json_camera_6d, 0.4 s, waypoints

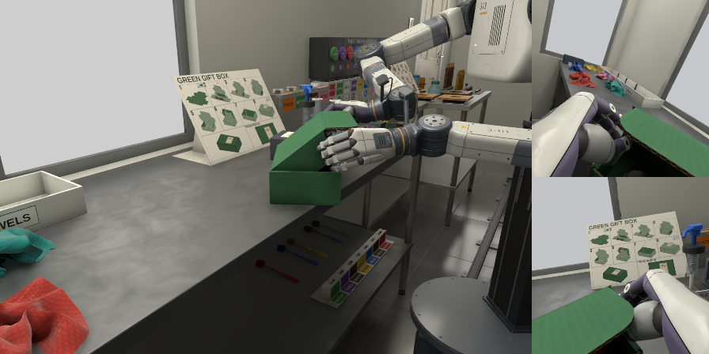R 155 -132 1045, -76 65 -1, -48 -55 68, 1, tips 17 40 124, 21 60 127, 5 51 123, -12 48 121, -27 51 109. L 137 -59 837, -76 24 60, 63 4 78, 3, tips 19 -41 124, 21 -65 126, 4 -54 125, -12 -51 121, -28 -54 109. Base. Camera 348, -2 -94 -33
{"right": {"position": [0.155, -0.132, 1.045], "rotation": [-0.436, -0.520, -0.734, -0.484, -0.552, 0.679], "gripper": 0.001, "thumb": [0.017, 0.040, 0.124], "index": [0.021, 0.060, 0.127], "middle": [0.005, 0.051, 0.123], "ring": [-0.012, 0.048, 0.121], "little": [-0.027, 0.051, 0.109]}, "left": {"position": [0.137, -0.059, 0.837], "rotation": [-0.165, -0.969, 0.185, 0.628, 0.041, 0.777], "gripper": 0.003, "thumb": [0.019, -0.041, 0.124], "index": [0.021, -0.065, 0.126], "middle": [0.004, -0.054, 0.125], "ring": [-0.012, -0.051, 0.121], "little": [-0.028, -0.054, 0.109]}, "base": [0.000, 0.000, 0.000]}

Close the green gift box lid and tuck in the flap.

{"right": {"position": [0.154, -0.127, 1.043], "rotation": [-0.444, -0.504, -0.741, -0.501, -0.546, 0.672], "gripper": 0.005, "thumb": [0.017, 0.037, 0.124], "index": [0.021, 0.063, 0.127], "middle": [0.005, 0.054, 0.123], "ring": [-0.012, 0.052, 0.121], "little": [-0.027, 0.054, 0.109]}, "left": {"position": [0.136, -0.057, 0.840], "rotation": [-0.168, -0.968, 0.186, 0.640, 0.037, 0.767], "gripper": 0.008, "thumb": [0.019, -0.038, 0.124], "index": [0.021, -0.068, 0.126], "middle": [0.004, -0.057, 0.125], "ring": [-0.012, -0.054, 0.121], "little": [-0.028, -0.058, 0.109]}, "base": [0.000, 0.000, 0.000]}
